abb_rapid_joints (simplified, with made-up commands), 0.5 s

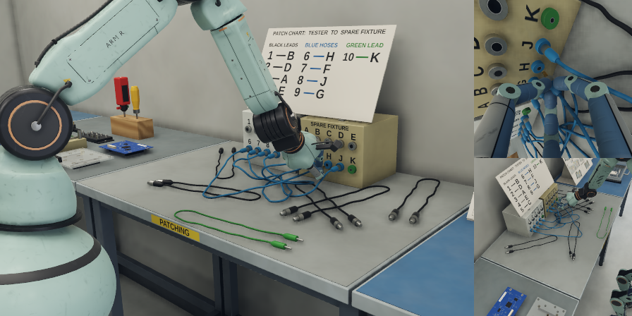R joints 18 38 109 -47 -34 -136, 622 -109 54, 79 15 -60, -62 21 -76, 7, tips 0 -11 146, 11 3 144, -12 3 144. Torso joints 272. Base. Camera -370 -846 415, 67 69 -26, 71 -70 -4
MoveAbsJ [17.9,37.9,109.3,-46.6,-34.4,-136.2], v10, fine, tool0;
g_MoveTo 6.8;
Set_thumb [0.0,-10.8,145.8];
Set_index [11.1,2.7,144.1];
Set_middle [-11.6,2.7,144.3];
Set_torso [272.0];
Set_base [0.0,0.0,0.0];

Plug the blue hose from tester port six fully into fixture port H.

MoveAbsJ [18.5,38.6,107.8,-48.8,-35.8,-135.6], v20, fine, tool0;
g_MoveTo 0.0;
Set_thumb [0.0,-9.6,145.2];
Set_index [-1.5,1.0,137.8];
Set_middle [1.2,1.1,138.1];
Set_base [0.1,0.0,0.0];
